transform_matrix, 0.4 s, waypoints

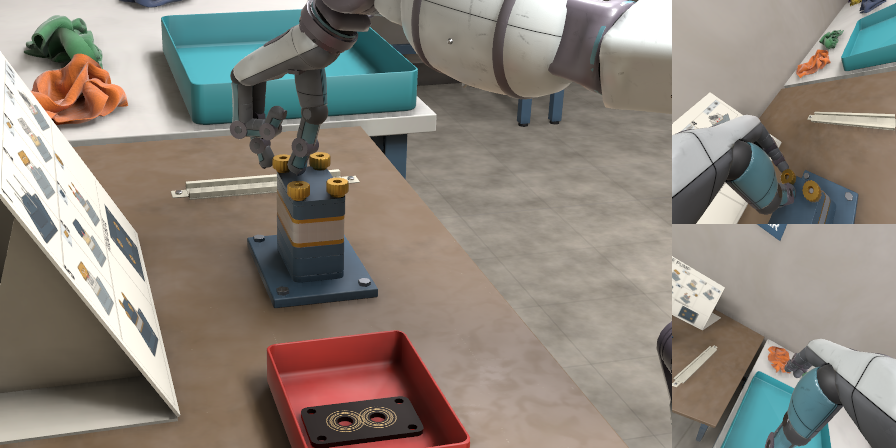R 545 -429 444, 0 0 -100, 100 0 0, 119, tips 21 -14 152, 30 130 154, 6 130 155. L 738 123 133, 0 1 -100, -84 54 0, 9, tips 21 -35 153, 24 -76 155, 8 -54 92. Camera 837 1342 585, -12 -91 -40, -99 13 1
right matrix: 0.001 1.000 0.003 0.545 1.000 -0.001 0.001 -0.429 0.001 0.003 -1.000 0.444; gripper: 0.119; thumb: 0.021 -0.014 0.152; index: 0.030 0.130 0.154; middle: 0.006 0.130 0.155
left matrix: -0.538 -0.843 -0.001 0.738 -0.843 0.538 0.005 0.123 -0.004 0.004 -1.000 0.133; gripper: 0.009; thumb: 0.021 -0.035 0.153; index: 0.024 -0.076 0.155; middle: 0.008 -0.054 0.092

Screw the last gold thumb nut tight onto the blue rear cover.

left matrix: -0.908 -0.420 0.002 0.738 -0.420 0.908 0.005 0.121 -0.004 0.004 -1.000 0.133; gripper: 0.000; thumb: 0.022 -0.049 0.150; index: 0.026 -0.063 0.151; middle: 0.008 -0.053 0.085
